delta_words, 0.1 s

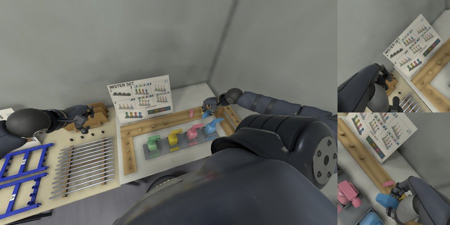R 242 617 412, 8 99 -15, -54 16 82, 17, tips 15 28 124, 24 61 125, 5 60 125, -10 42 56, -22 41 51. L -336 457 250, 0 100 0, 5 0 -100, 24, tips 16 -20 106, 17 -74 107, 6 -44 74, -10 -40 66, -21 -39 59. Base. Head -31 56. Camera 817, 0 83 56, 100 0 0

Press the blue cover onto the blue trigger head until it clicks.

R right 31 up 23 near 20 tipnear 2 cw 10 tipright 1 close 15t503531488i498484494m500484492r500500500l501499501 L right 0 close 1t500500500m500500500r500500500l500500499 B500500500
